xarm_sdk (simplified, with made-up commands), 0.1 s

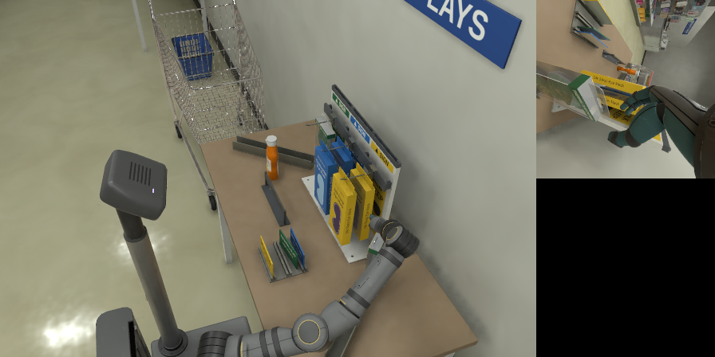R 618 181 327, 67 38 -64, -53 85 -4, 42, tips 12 12 104, 20 66 105, 6 67 105. Base. Camera 59 -576 1344, 19 71 -68, 96 -28 -3
arm.set_servo_cartesian([618.2, 180.8, 326.6, -176.1, 50.2, -145.2])
arm.set_gripper_position(438)
arm.move_thumb(12.4, 12.3, 104.0)
arm.move_index(19.8, 66.4, 105.4)
arm.move_middle(5.6, 66.5, 105.3)
base.move(0.0, 0.0, 0.0)

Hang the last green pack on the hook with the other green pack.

arm.set_servo_cartesian([606.3, 191.2, 309.4, -179.3, 52.6, -136.7])
arm.set_gripper_position(442)
arm.move_thumb(12.6, 12.3, 103.8)
arm.move_index(19.8, 67.0, 105.4)
arm.move_middle(5.5, 67.0, 105.4)
